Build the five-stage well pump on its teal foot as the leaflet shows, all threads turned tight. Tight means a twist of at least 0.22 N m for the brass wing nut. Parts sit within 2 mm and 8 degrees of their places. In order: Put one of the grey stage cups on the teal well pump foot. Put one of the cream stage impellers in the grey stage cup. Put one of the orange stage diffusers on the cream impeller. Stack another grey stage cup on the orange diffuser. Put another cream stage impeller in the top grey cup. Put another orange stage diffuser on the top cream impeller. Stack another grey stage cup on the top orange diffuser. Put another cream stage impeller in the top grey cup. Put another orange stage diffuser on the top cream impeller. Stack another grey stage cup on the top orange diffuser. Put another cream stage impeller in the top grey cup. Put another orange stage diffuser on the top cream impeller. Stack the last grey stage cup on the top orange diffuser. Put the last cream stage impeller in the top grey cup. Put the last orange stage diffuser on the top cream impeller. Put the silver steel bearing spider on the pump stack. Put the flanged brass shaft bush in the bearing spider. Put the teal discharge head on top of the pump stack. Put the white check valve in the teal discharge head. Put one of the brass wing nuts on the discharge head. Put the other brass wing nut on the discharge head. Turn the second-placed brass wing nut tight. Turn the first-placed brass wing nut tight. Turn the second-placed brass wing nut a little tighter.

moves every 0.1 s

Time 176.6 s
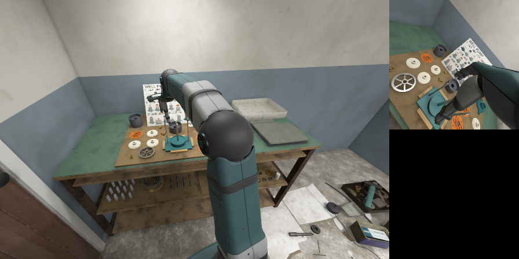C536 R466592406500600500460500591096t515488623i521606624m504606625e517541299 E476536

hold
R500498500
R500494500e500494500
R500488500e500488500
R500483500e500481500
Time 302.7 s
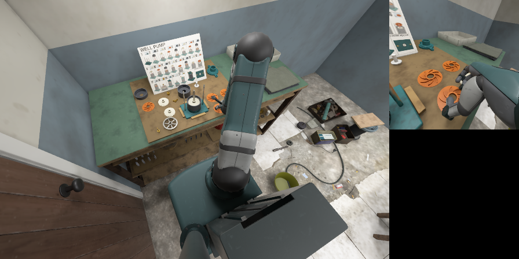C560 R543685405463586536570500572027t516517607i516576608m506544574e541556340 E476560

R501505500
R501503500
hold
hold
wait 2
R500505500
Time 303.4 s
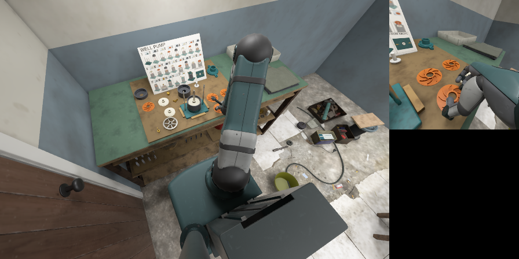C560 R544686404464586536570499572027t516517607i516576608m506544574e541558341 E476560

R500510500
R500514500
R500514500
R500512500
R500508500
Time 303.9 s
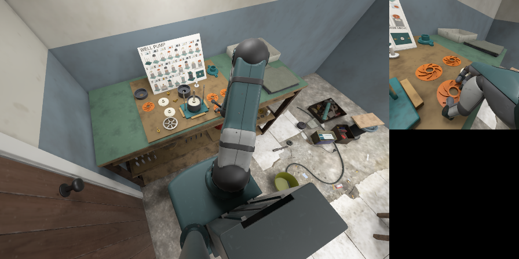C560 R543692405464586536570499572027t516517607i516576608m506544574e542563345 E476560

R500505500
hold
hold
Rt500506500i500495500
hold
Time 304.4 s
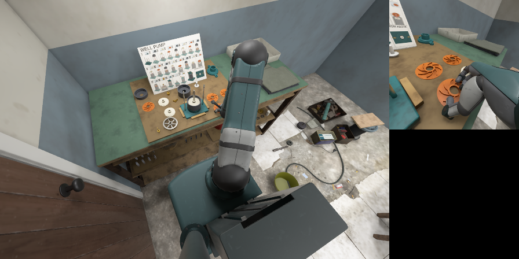C560 R543693405463586536570500572024t516519607i516574608m506544574e542564346 E476560

Ri501495500
Rt500502500i500495500
Ri501495500
Rt500498500i501495500
Rt499496500i500495500
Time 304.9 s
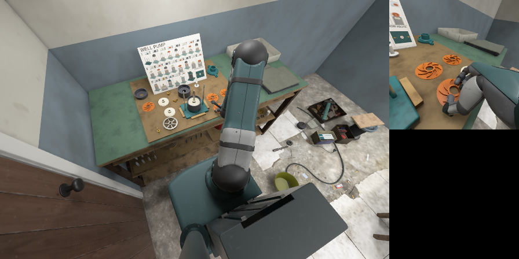C560 R543693405463586536570500572018t517522607i518567608m506544574e542564346 E476560

Rt500501499i500499499m500500499
Rm500500497
Rt500504499i500499499
Rt500502500i500499500m500500497
Rm500500497
Rt500502500i500498500m500500497
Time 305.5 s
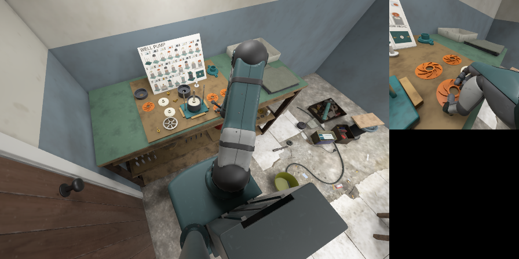C560 R543693405464586536570499572016t517524606i517566607m506544571e542564346 E476560

R500495500
R500487500
R498475499
R494462498500499500500
R486455495499497500500
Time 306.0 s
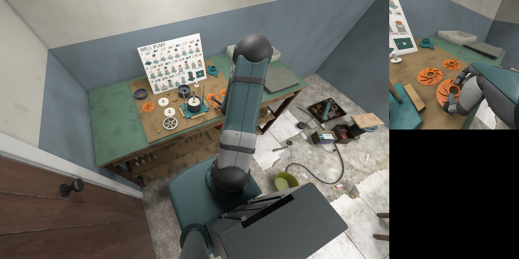C560 R543684404463586536569500572015t517525606i517567608m506544569e540556340 E476560

R477454491500495500500
R469456488500494500500
R464458487500492500500
R462459487499492500500
R461460486500491501500
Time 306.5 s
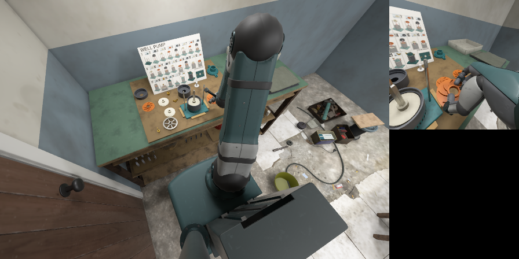C560 R528661398460586531561500579015t517525606i517567608m506544569e532538320 E476560

R459460487500491501500m500500499
R458461490500490500500i501497499
R457469500499490500500t500502499m500500498
R456483515499490500500
R462495523500492501500
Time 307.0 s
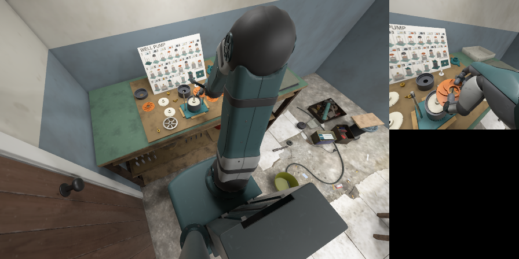C560 R507645397455586524547500588015t517525607i518567608m506544567e526531305 E476560

R475503520500495501500
R487503512
R494502506t500500499i500497499
R497502504m500500501
hold
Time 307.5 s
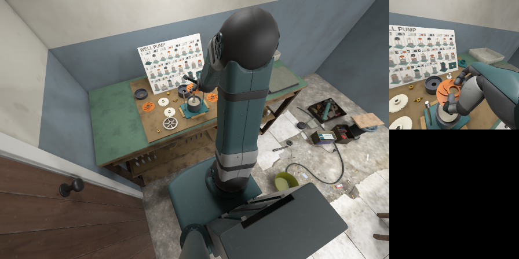C560 R500646402453586522543500590015t517525606i518567608m506544567e524533310 E476560

hold
hold
hold
hold
R501505501502499499500
R501512501503498499500
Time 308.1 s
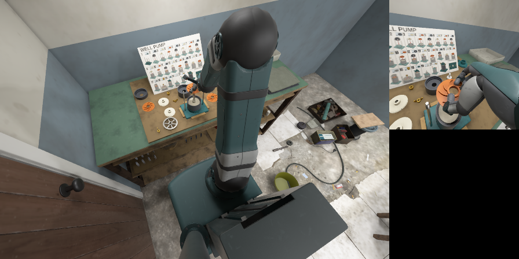C560 R500647403454586522542499591015t517524606i517566608m506544567e524533311 E476560

R501522501502499499500
R501529501
R501533500
R500534500
R500534500
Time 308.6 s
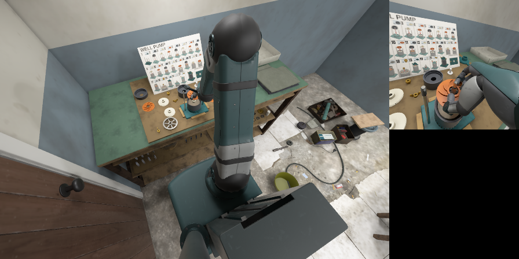C560 R500661403454586523541497591015t517524606i517566608m506544567e522540323 E476560

R500532500
R501524500
R501516500
R500509500
R500506499
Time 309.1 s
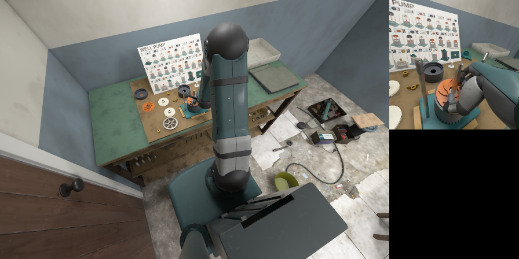C560 R500672403454586523541497591015t517524606i517566608m506544567e520548332 E476560

R500503500
hold
R500501500
hold
hold
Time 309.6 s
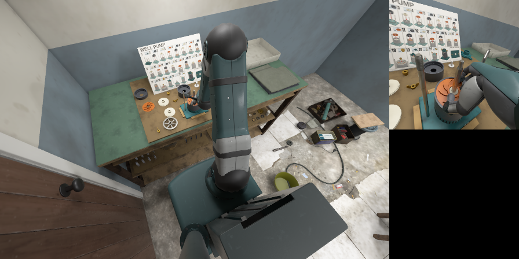C560 R500673403454586523541497591015t518524606i517566608m506544567e520548333 E476560

hold
Ri500499499
Rt499500500i500499500
Rt500498500i500502500
Rt500495501i500505500
Rt498492501i499509500m500500502
Rt498492501m500500504
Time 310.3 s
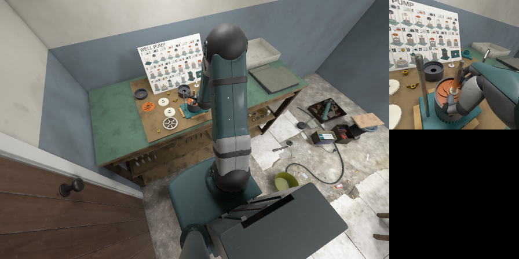C560 R500673403454586523541497591022t518520607i517571608m506544568e520548333 E476560

Rt497494500m500500505
Rm500500504
Rt498497499m500500503
R501500500
R501497500t499499499
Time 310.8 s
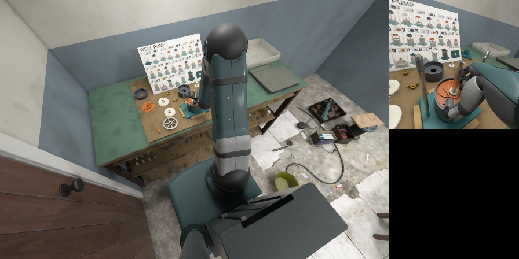C560 R500673403454586523542498591029t516515607i516575608m506543574e520548333 E476560

R500492500
R500484500t500502499
R500475500t501503499
R500466500
R500460500
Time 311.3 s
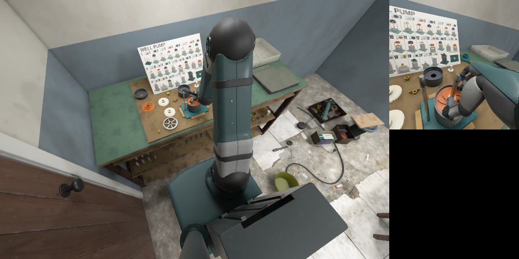C560 R500663403454586524542497591027t516518606i516575608m506543574e521542325 E476560

R500463500
R500474500
R500485500
R500492500
R500496500
